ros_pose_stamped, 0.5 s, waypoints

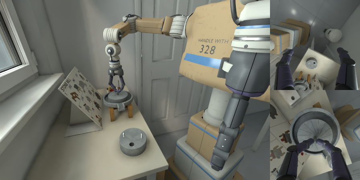R 355 -424 157, 0 0 -100, -68 73 0, 7, tips 0 -12 146, 0 12 146. L 369 160 297, 0 0 -100, 95 30 0, 126, tips 0 73 146, 0 -72 147. Base. Camera 601 226 469, -45 -79 -42, -86 51 -3
right_pose: {position: {x: 0.3547, y: -0.4238, z: 0.1573}, orientation: {x: 0.368, y: -0.930, z: -0.001, w: 0.001}}
right_gripper: {position: 0.0066}
right_thumb: {thumb_x: 0.0000, thumb_y: -0.0116, thumb_z: 0.1455}
right_index: {index_x: 0.0000, index_y: 0.0117, index_z: 0.1459}
left_pose: {position: {x: 0.3692, y: 0.1596, z: 0.2968}, orientation: {x: -0.591, y: -0.807, z: 0.001, w: 0.001}}
left_gripper: {position: 0.1261}
left_thumb: {thumb_x: 0.0000, thumb_y: 0.0731, thumb_z: 0.1462}
left_index: {index_x: 0.0000, index_y: -0.0723, index_z: 0.1468}
base: {forward: 0.0000, left: 0.0000, turn_left: 0.000}

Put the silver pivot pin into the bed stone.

right_pose: {position: {x: 0.3550, y: -0.4244, z: 0.1450}, orientation: {x: 0.368, y: -0.930, z: -0.001, w: 0.000}}
right_gripper: {position: 0.0000}
right_thumb: {thumb_x: 0.0000, thumb_y: -0.0023, thumb_z: 0.1409}
right_index: {index_x: 0.0000, index_y: -0.0033, index_z: 0.1388}
left_pose: {position: {x: 0.3691, y: 0.1596, z: 0.2968}, orientation: {x: -0.591, y: -0.807, z: 0.001, w: 0.001}}
left_thumb: {thumb_x: 0.0000, thumb_y: 0.0737, thumb_z: 0.1462}
left_index: {index_x: 0.0000, index_y: -0.0729, index_z: 0.1469}
base: {forward: 0.0000, left: 0.0001, turn_left: 0.000}
